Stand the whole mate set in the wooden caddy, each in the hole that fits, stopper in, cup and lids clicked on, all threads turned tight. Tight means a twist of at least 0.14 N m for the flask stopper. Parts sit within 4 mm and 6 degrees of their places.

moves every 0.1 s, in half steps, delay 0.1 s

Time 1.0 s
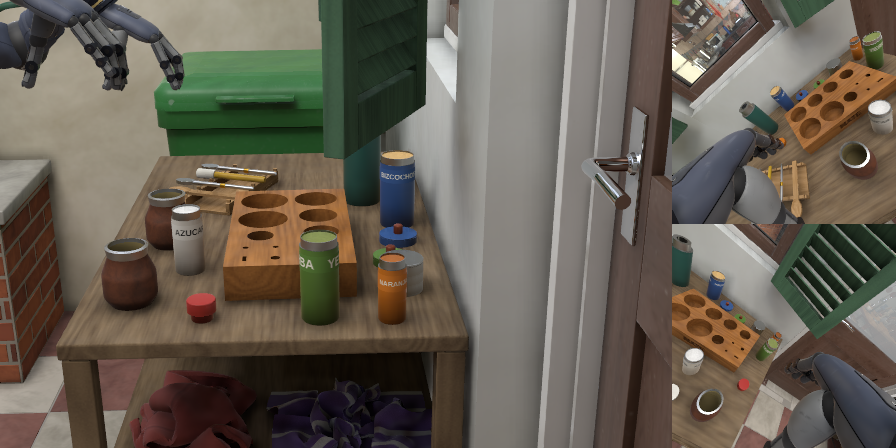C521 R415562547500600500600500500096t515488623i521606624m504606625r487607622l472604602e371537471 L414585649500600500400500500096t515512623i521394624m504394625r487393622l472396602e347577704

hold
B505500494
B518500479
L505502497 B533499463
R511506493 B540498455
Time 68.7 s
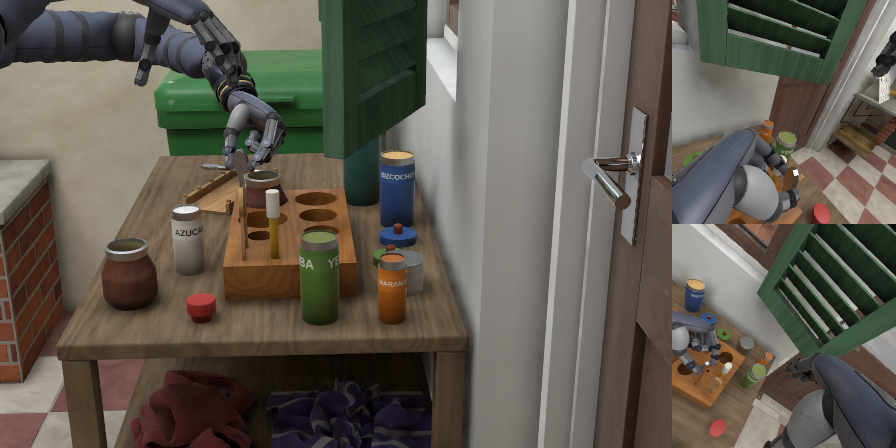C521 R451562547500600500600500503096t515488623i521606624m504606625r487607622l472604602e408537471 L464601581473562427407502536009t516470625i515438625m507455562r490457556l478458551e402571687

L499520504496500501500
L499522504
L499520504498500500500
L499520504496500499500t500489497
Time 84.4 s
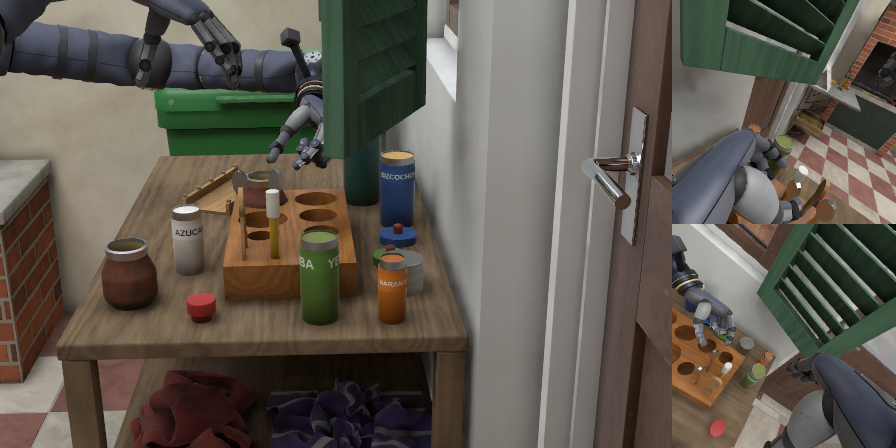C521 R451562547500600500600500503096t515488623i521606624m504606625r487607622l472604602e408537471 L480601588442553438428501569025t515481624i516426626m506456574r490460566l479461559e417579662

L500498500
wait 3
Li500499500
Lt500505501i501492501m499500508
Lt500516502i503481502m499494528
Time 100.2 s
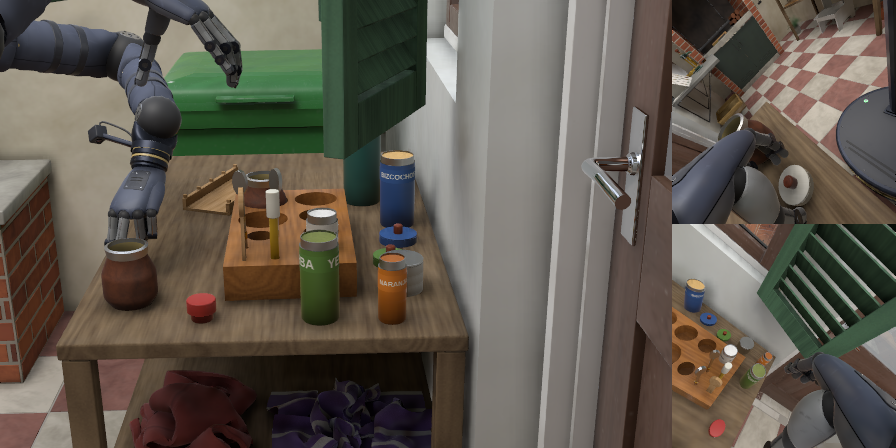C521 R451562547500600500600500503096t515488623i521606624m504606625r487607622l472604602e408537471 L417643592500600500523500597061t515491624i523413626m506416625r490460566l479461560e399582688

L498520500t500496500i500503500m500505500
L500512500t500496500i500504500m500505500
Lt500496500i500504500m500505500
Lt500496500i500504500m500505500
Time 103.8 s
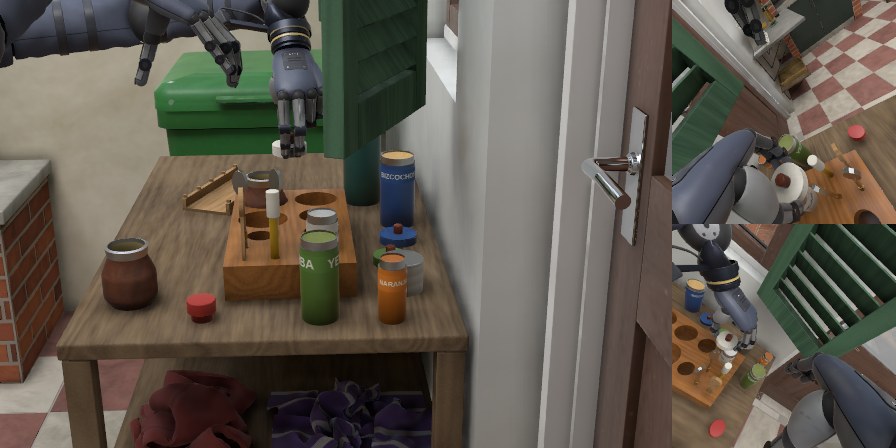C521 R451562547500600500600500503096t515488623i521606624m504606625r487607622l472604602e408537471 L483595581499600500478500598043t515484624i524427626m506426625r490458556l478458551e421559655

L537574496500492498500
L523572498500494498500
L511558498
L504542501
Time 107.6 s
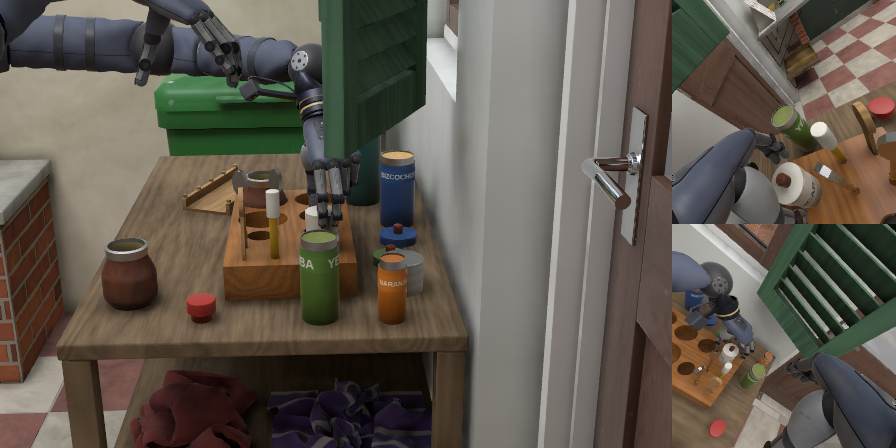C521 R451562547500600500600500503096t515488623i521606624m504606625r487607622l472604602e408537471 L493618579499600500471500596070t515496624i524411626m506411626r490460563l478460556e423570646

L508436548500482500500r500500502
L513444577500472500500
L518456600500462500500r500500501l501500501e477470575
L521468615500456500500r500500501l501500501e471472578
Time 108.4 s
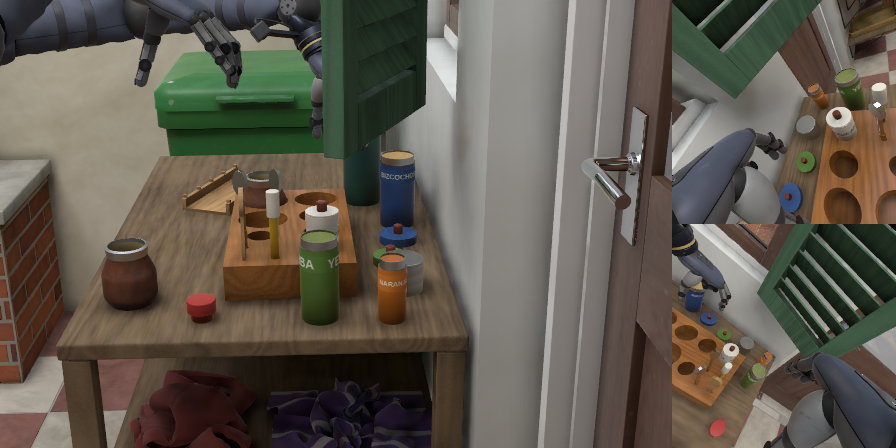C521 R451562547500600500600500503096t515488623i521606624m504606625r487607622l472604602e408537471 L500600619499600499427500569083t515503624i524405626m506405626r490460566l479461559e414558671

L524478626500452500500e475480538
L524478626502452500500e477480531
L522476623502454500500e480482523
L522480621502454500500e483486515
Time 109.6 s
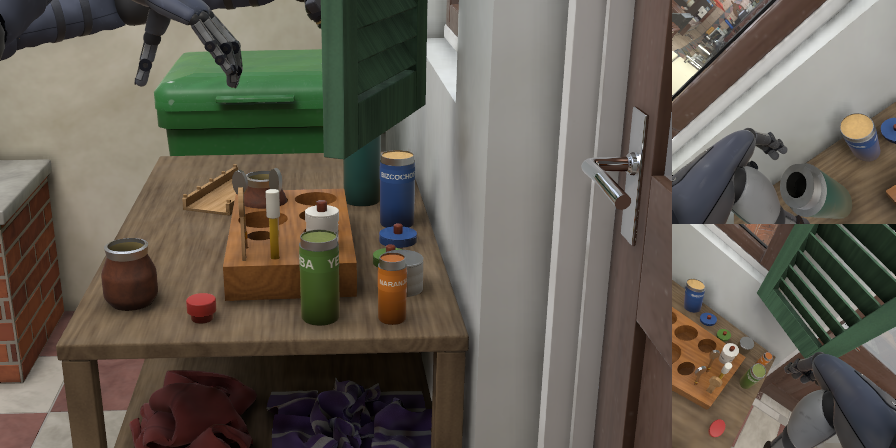C521 R451562547500600500600500503096t515488623i521606624m504606625r487607622l472604602e408537471 L511596678499600499400499498083t515503624i524405626m506405626r490460566l478461560e407553681

hold
L498510498t500495500i500503500m500504500
L498520498t500494500i500504500m500505500
L498526498i500504500
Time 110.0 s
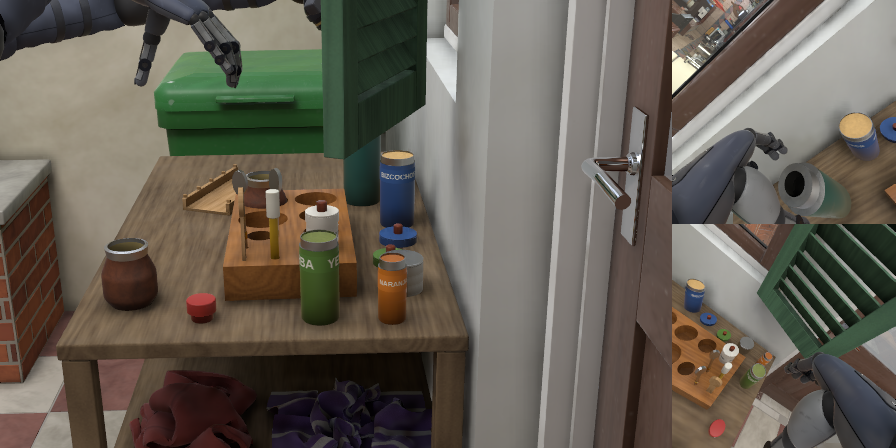C521 R451562547500600500600500503096t515488623i521606624m504606625r487607622l472604602e408537471 L510597678499600500400499498079t515500624i524406626m506407626r490460566l478461560e407554682

L500528500t500495500i500504500m500505500
L500528500t500495500i500504500m500505500
L500522500t500495500i500504500m500505500
L498512500t499495500i500504500m501505500
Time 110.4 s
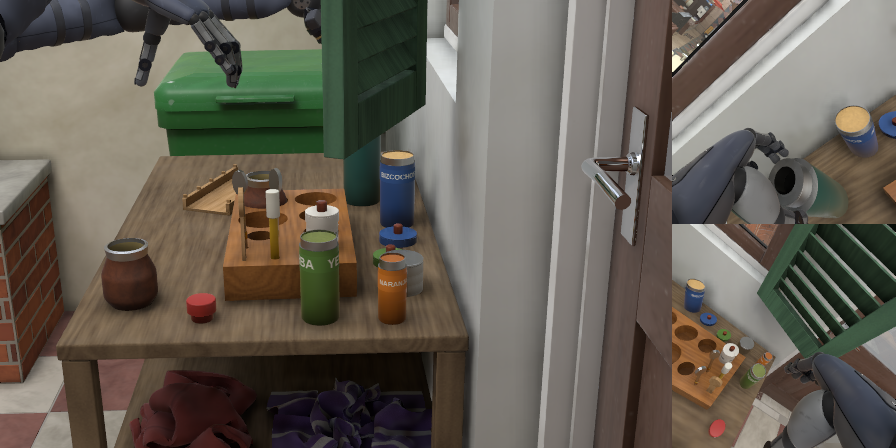C521 R451562547500600500600500503096t515488623i521606624m504606625r487607622l472604602e408537471 L510603678499600500400499498067t516494624i524411626m506413626r490460566l478461560e407556682

L498504500t499495500i500504500m501505500
Lt500495500i500504500m500505500
Lt500496500i500504500m500505500
Lt500496500i500504500m500505500
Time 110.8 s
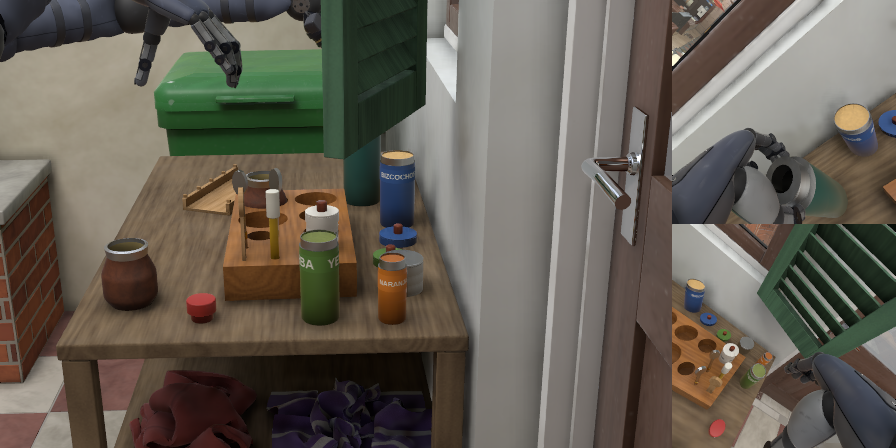C521 R451562547500600500600500503096t515488623i521606624m504606625r487607622l472604602e408537471 L510604678499600500400499498056t515488624i524416626m506419626r490460566l478461560e406557683

Lt500496500i500505500m500502500
Lt500501500i500505500m500500499
Li500505500
Lt500494499i500503499m500504499
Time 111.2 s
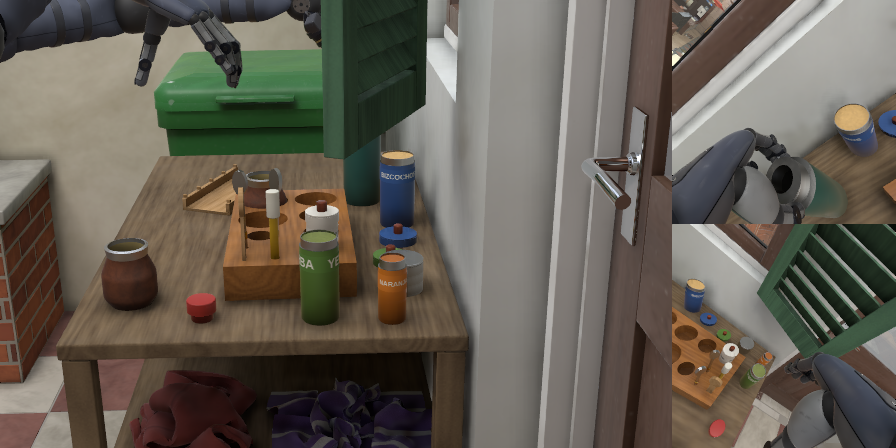C521 R451562547500600500600500503096t515488623i521606624m504606625r487607622l472604602e408537471 L510604678499600500400499498052t515488624i524421626m506420625r490460566l478461560e406557683

Lt501480497i499507499m500510498r500500497l501499498
Lt502469494i499512498m499514497
Lt503468492i499515497m499516496r500500497l501499497
Lt502468492i499516497m500517496r500500497
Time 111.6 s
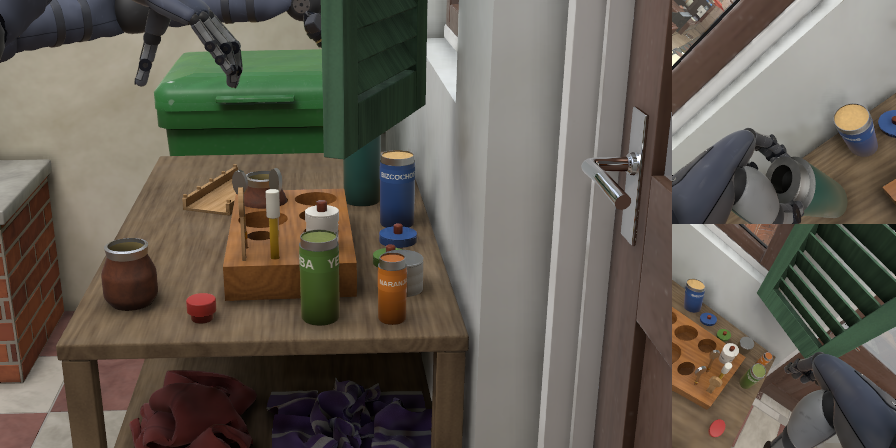C521 R451562547500600500600500503096t515488623i521606624m504606625r487607622l472604602e408537471 L510604678499600500400499498048t515484624i524422625m506421625r490460563l479460557e406557683

Ll501500498
Li498516497r500500497l500500498
Ll500500498
L500496498r500499497l500500498
L497474493
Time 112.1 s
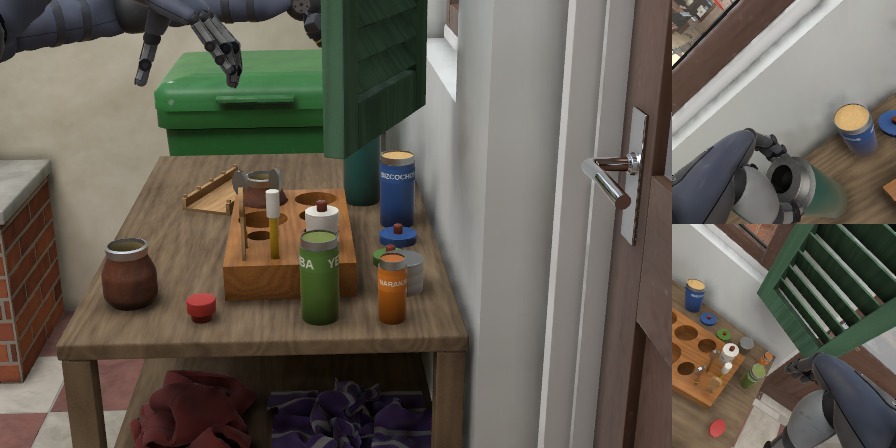C521 R451562547500600500600500503096t515488623i521606624m504606625r487607622l472604602e408537471 L510604678499600500400499498048t515484624i524422625m507422625r490460560l479460554e406557683

L492450487r500499497l500499498
L484430473e488462508
L475422457e482454511
L467428442t503468492r500499499l500499498
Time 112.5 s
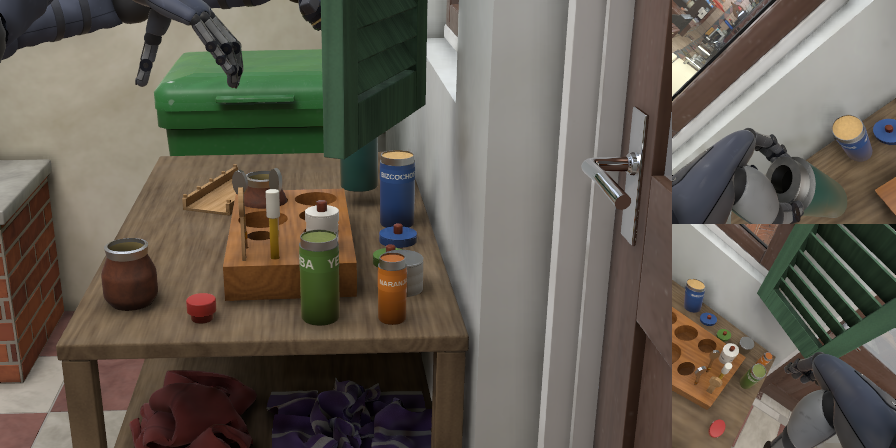C521 R451562548500600500600500503096t515488623i521606624m504606625r487607622l472604602e408537471 L508593673500600500400500498048t515484624i524422625m507422625r490459557l478459552e405553684

L461442431
L456462422500500500500
L453478417
L451490415
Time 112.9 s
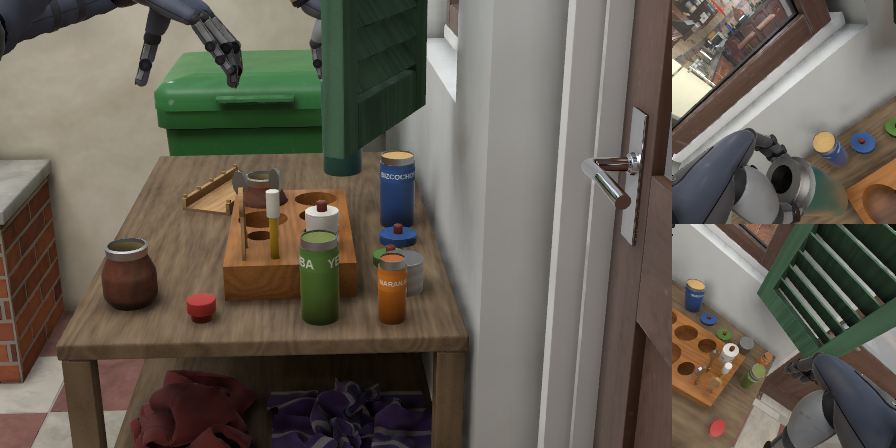C521 R451562547500600500600500503096t515488623i521606624m504606625r487607622l472604602e408537471 L499583658500600500400500498048t515484624i524422625m507422625r490458556l478458551e401546687

L453496417e496488501
L462508435e498492500
L473518453e500496498
L484524473
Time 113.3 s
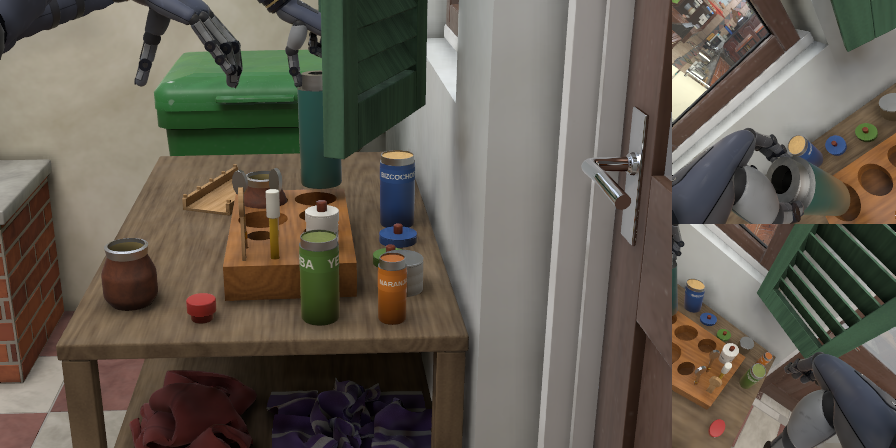C521 R451562547500600500600500503096t515488623i521606624m504606625r487607622l472604602e408537471 L490584642500600500400500498048t515484624i524422625m507422625r490458556l478458551e400544688

L492522487
L496514497
hold
hold
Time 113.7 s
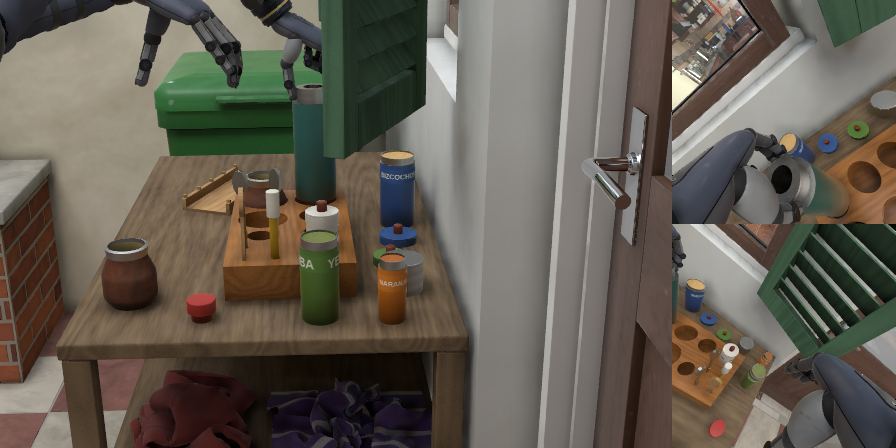C521 R451562548500600500600500503096t515488623i521606624m504606625r487607622l472604602e408537471 L489588639500600500400500498048t515484624i524422625m507422625r490458556l478458551e400545688

hold
hold
L498500502
L497502504
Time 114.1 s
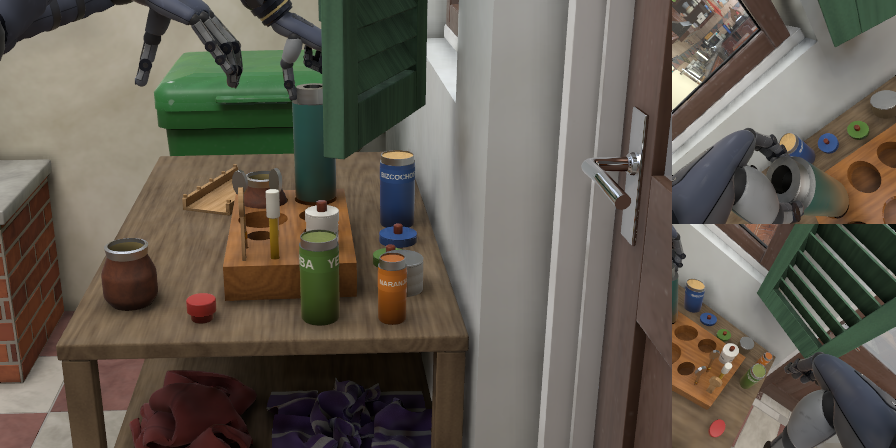C521 R451562547500600500600500503096t515488623i521606624m504606625r487607622l472604602e408537471 L488588639500600500400500498048t515484624i524422625m507422625r490458556l478458551e400545688

L498506502
L498508500
L498508500
L500508500
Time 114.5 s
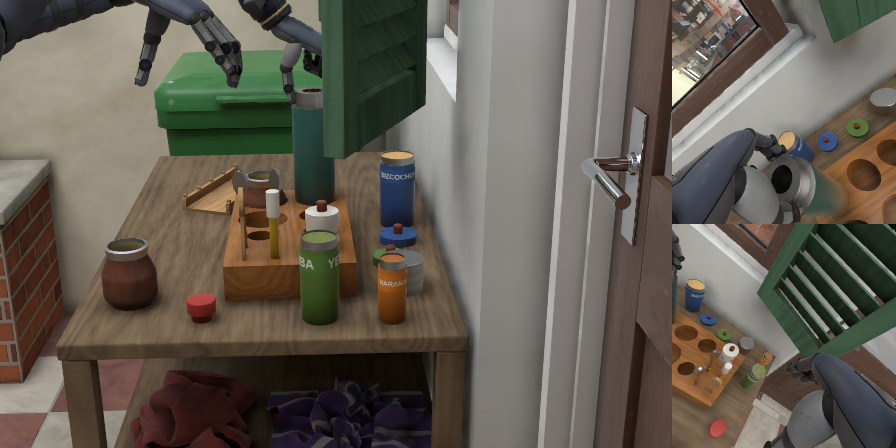C521 R451562547500600500600500503096t515488623i521606624m504606625r487607622l472604602e408537471 L488590639500600500400500498048t515484624i524422625m507422625r490458556l478458551e399545688

L500508498m499518495r500499499
L500508498502500500500
L500508498
L500508498
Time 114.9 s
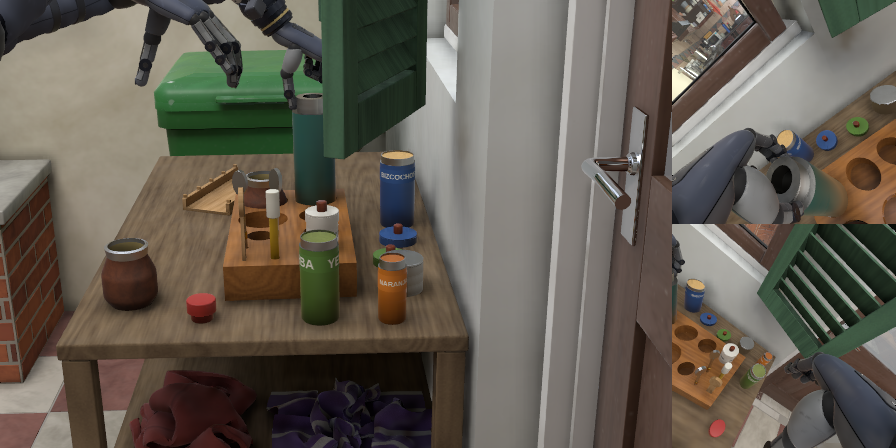C521 R451562547500600500600500503096t515488623i521606624m504606625r487607622l472604602e408537471 L488593639499600501400499498048t515485624i524422625m506422625r490457556l478458550e400546688

L498508498
L498508498
L500508498
L500508498502500500500
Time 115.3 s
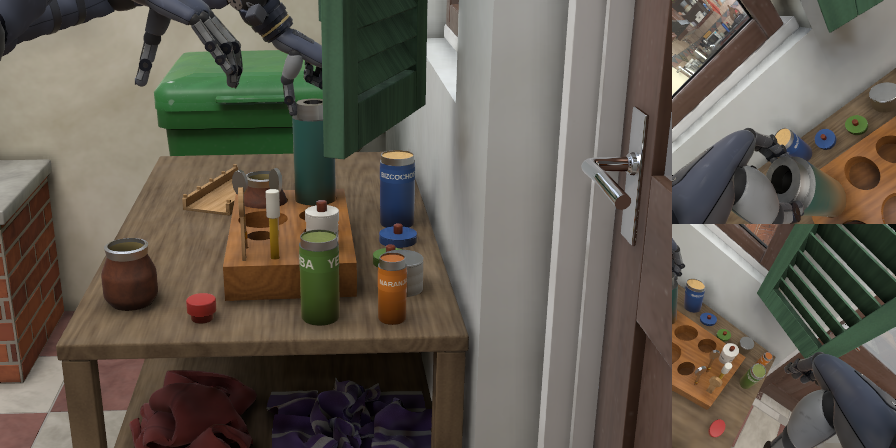C521 R451562547500600500600500503096t515488623i521606624m504606625r487607622l472604602e408537471 L488595639499600501400499498048t515485624i524422625m506422625r490457556l478458550e400547688

L500508500
L498508500
L498508500
L498508500
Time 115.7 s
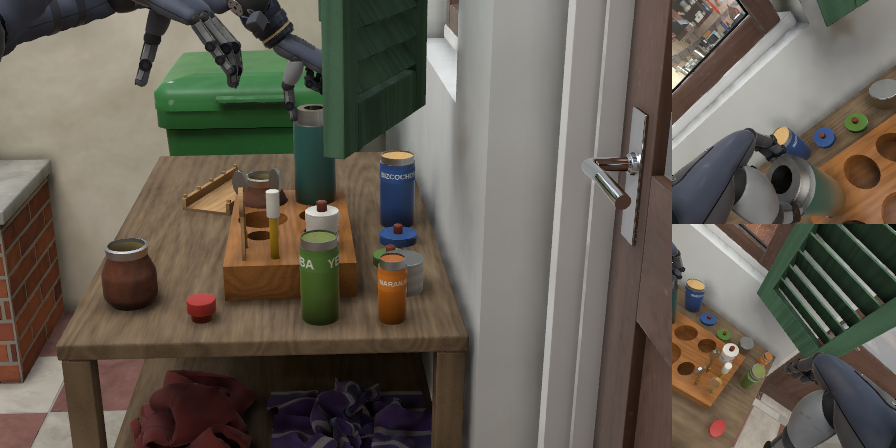C521 R451562547500600500600500503096t515488623i521606624m504606625r487607622l472604602e408537471 L489597639499600502400499498048t515485624i524422625m506422625r490457556l478458550e401548688

L500508500
L500510500
L498508500
L498504500
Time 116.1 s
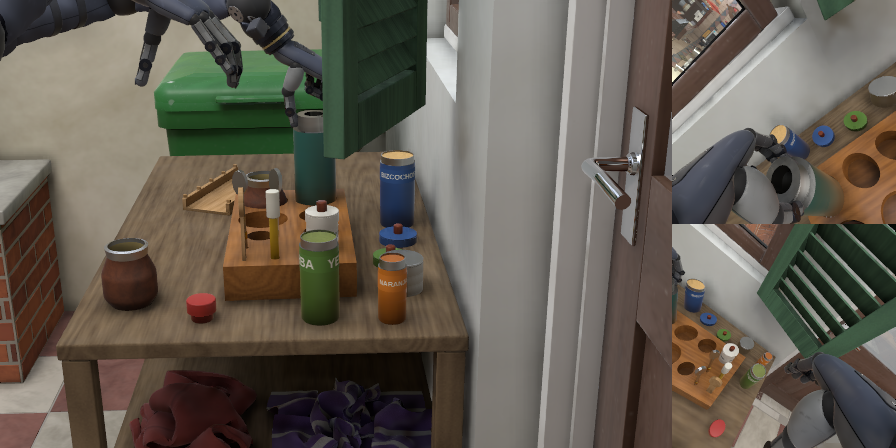C521 R451562547500600500600500503096t515488623i521606624m504606625r487607622l472604602e408537471 L489600639499600502400499498048t515485624i524422625m506422625r490457556l478458550e401549688

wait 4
L500500500t501483497i499508499m500509498
L500498500t499500500i500501500m500501500
Lt500501500i500498500m500499500
Lt500502500i500497500m500497500
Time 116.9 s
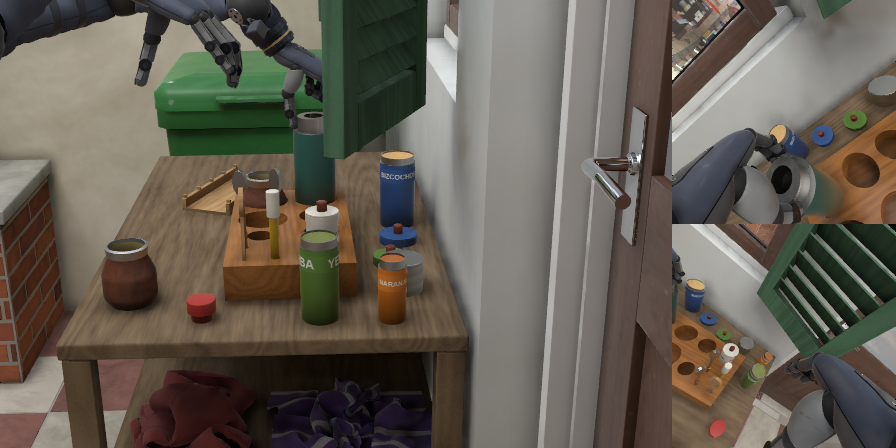C521 R451562547500600500600500503096t515488623i521606624m504606625r487607622l472604602e408537471 L489601639499600502400499498049t515486624i524422625m506422625r490457556l478458550e401550688

Lt500502500i500496500m500496500
L498500500t500508500i500493500m500492500r500501502l500501501
Lt500513500i500489500m500489500r500504503l501502505
Lt500509500i500492500m500492500r500502506l500501504
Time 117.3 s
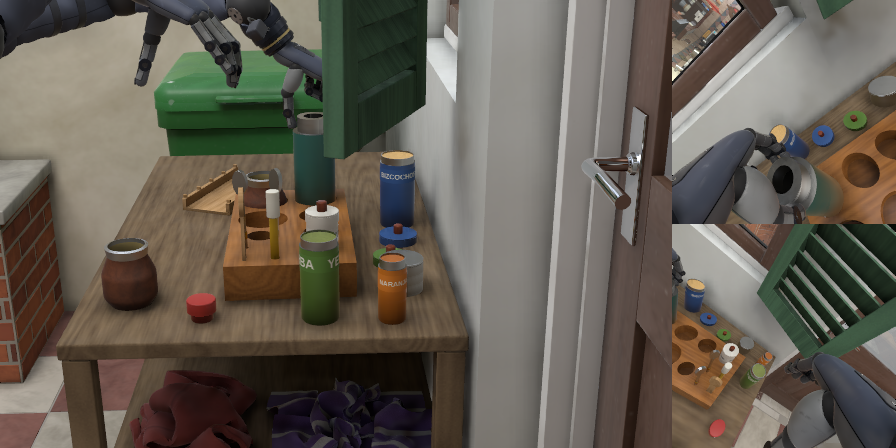C521 R451562547500600500600500503096t515488623i521606624m504606625r487607622l472604602e408537471 L488600639499600502400499498058t515490625i524417625m506417625r490457556l478458551e401550688

L500500500t500504500r500501504l501502504
Lr500500503l501501504
R499500494 L500496498t500496500i500503500m500503500r500500505l501501505
R502506464 L500482488t500495500l500500503
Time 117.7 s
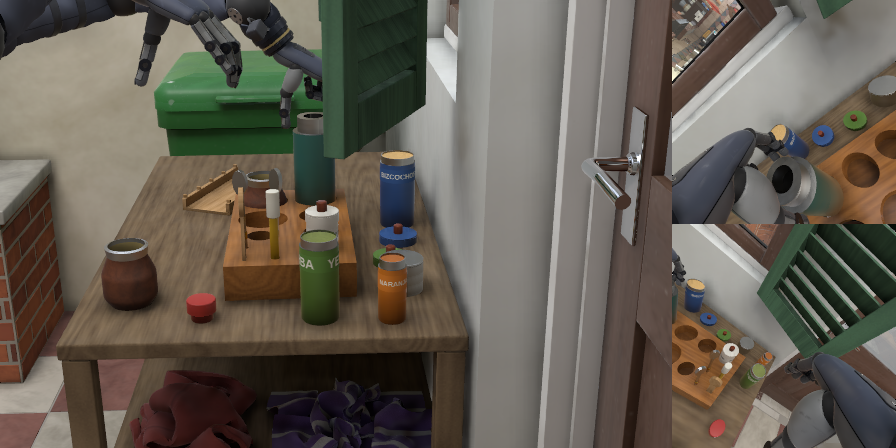C521 R451562547500600500600500503096t515488623i521606624m504606625r487607622l472604602e408537471 L488600639499600502400499498075t515499625i524409625m506409625r490460561l479461556e401550688

R504512428 L501468472500498500500t501481500i499510500m500509499r500500501l500499500e511478484
R507516398 L502468441500496500500t500496500i500503500m500502500r500500501l500500501e524474467
R507520384 L502476413500494500500t500503500i500499500m500499500e537480451
R508520380 L500488391500492500500e545484437
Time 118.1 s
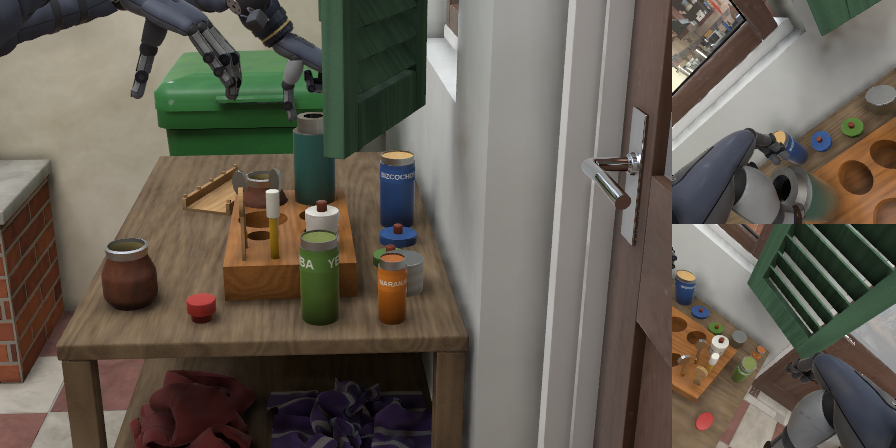C521 R452564534500600500600500503096t515488623i521606624m504606625r487607622l472604602e401542460 L489595633499600501400499496055t516486625i523417625m506415625r490460565l479461559e403546684

R507520384 L494496379500490500500e547484425
R505518397 L484500376500490500500i500499500e544484420
R504514416 L474500376500490500500e538486419
R504506452 L464500378498490500500e532486418
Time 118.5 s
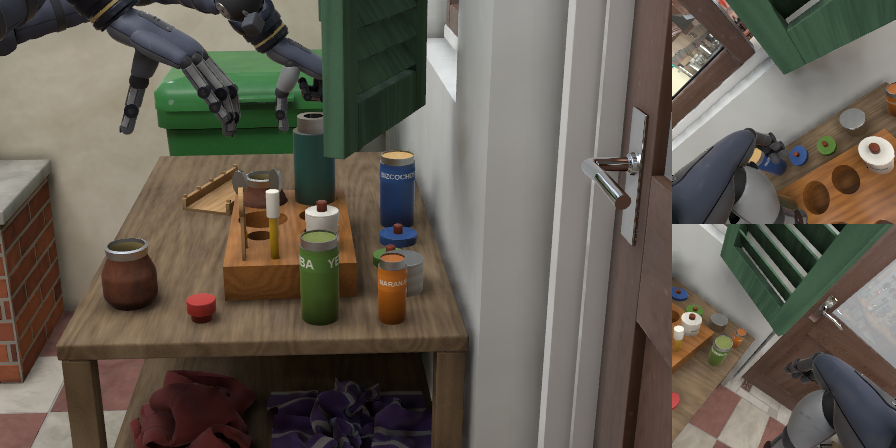C521 R453569509500600500600500503096t515488623i521606624m504606625r487607622l472604602e384550446 L487594607499600501401499489067t515494625i524413625m506412625r490460566l479461560e414543668

R503502484 L455502383498492500500e526486419
L446506389500492500500
L437510394500490500500
R498500502 L428522399500490500500
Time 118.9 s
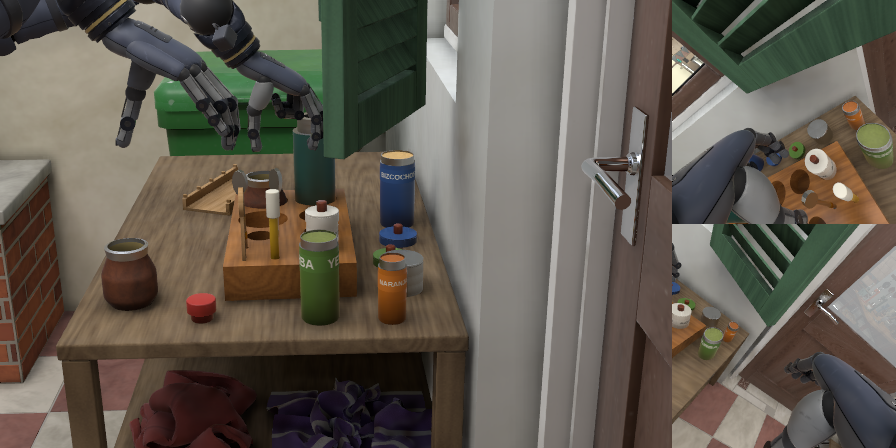C521 R454570502500600500600500503096t515488623i521606624m504606625r487607622l472604602e380551444 L478594581499600501402499482067t515494625i524413625m506412625r490460566l479461560e420540650

L422534406500492500500
L424550418500492500500e508512426
L430566434500494500500e507522432
L443588450500496500500e509550445
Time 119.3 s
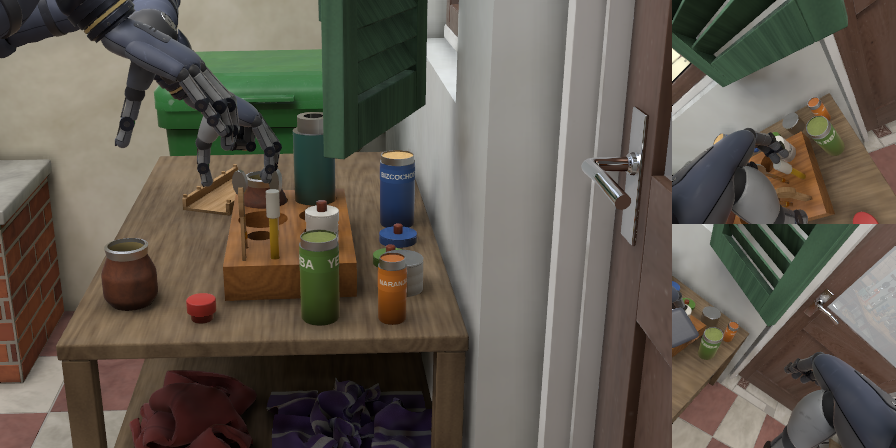C521 R454570502500600500600500503096t515488623i521606624m504606625r487607622l472604602e380551444 L460604558500600501403500475067t515494625i524413625m506412625r490460566l479461560e423543629

L457604464498496500500e512596464
Re500500500 L469606477e509626481
L480600487e500626488
L489580494500498500500e493598493
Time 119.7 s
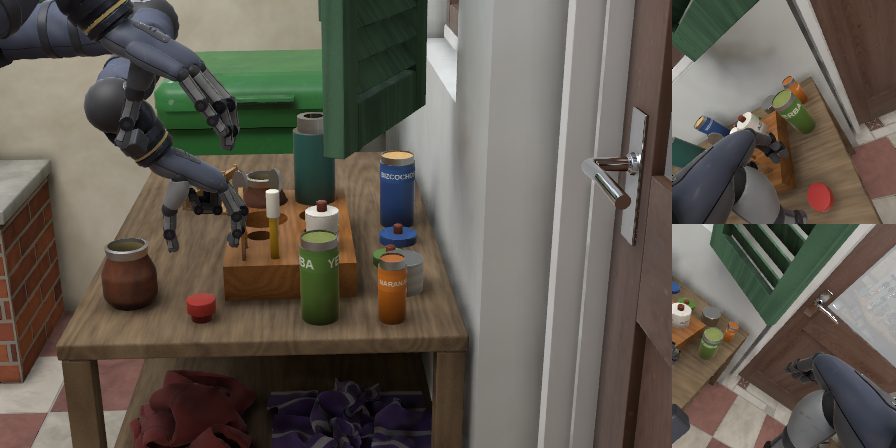C521 R454570502500600500600500503096t515488623i521606624m504606625r487607622l472604602e380551444 L451623551500600500404500472067t515494625i524413625m506412625r490460566l479461560e425560624

L492556497e491570494
L496528497e494536499
hold
hold
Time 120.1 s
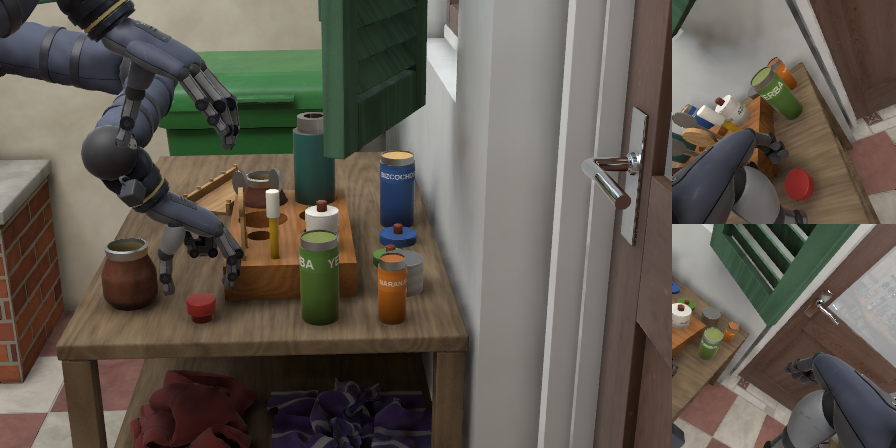C521 R454570502500600500600500503096t515488623i521606624m504606625r487607622l472604602e380551444 L450636550500600500404500472067t515494625i524413625m506412625r490460566l479461560e423576623

hold
L500508500t500497500i500505500m500505500
L500516500e496522501
L500520500t500497500i500505500m500505500e494530501
L500520500t500497500i500505500m500505500e494528501
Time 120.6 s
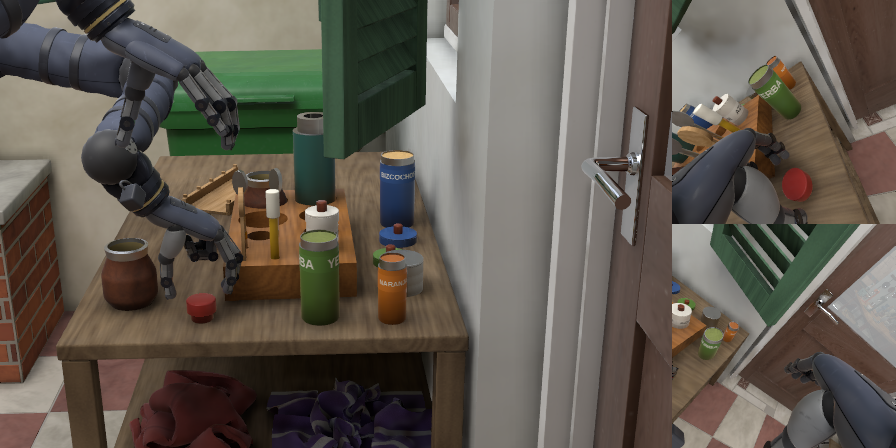C521 R454570502500600500600500503096t515488623i521606624m504606625r487607622l472604602e380551444 L450638550500600500404500472062t515493625i524416625m506416625r490460566l479461560e423579623

L500520500t500497500i500505500m500505500e494526501
L500518500t500497500i500505500m500505500e494524501
L500510500t500497500i500505500m500505500e496514501
Lt500496500i500505500m500505500
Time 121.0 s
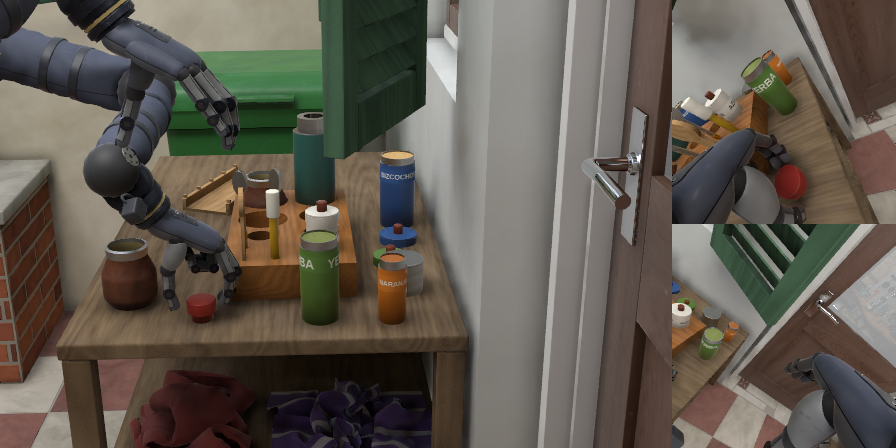C521 R454570502500600500600500503096t515488623i521606624m504606625r487607622l472604602e380551444 L450642550500600500404500472053t515489625i524422625m506421625r490460566l479461560e421584623

Lt500496500i500505500m500505500
Lt500496500i500505500m500505500
Lt500495500i500505500m500505500
Lt500495500i500505500m500505500
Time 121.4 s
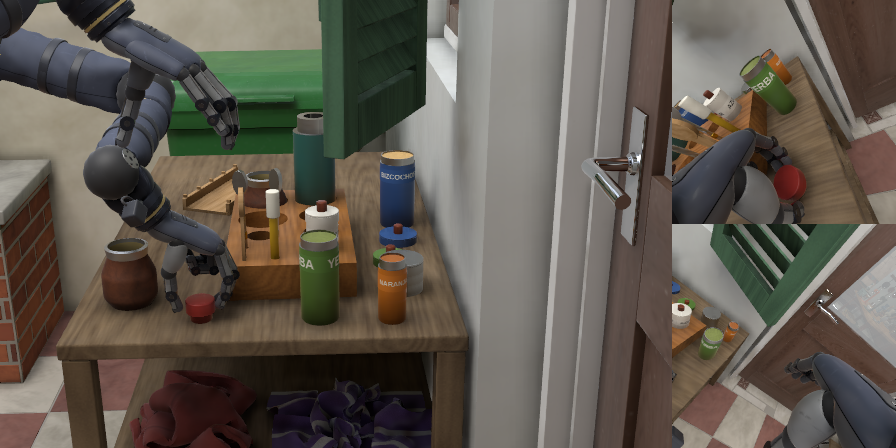C521 R454570502500600500600500503096t515488623i521606624m504606625r487607622l472604602e380551444 L450643550500600500404500472042t515485625i524428625m506428625r490460566l479461560e421585623

Lt500495500i500505500m500505500
Lt500495499i500502499m500502499l500500499
Lt501487498i499505499m500505498r500500498l500500498
Lt501479496i499508498m500508497r500500497l501500497
